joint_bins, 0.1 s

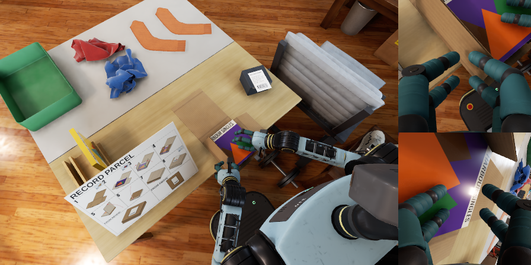R joints -12 34 -30 128 17 -46 6, 413 -72 858, 62 49 -61, 48 38 79, 42, tips 18 -30 131, 19 29 131, -19 29 131, -19 -29 132. L joints -19 21 -35 139 -1 -73 100, 342 51 866, 52 -33 -78, -53 -85 1, 10, tips 19 12 131, 19 -14 131, -19 -15 131, -19 14 131. Torso joints 721. Base. Camera 210 275 1789, 33 -21 -92, -53 -85 1

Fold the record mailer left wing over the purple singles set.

128 128 128 128 128 128 128 113 128 128 128 128 128 128 128 128 128 128 129 127 136 116 125 120 123 111 134 30 128 128 128 128 128 128 128 128 128 128 128 128 128 128 128 128
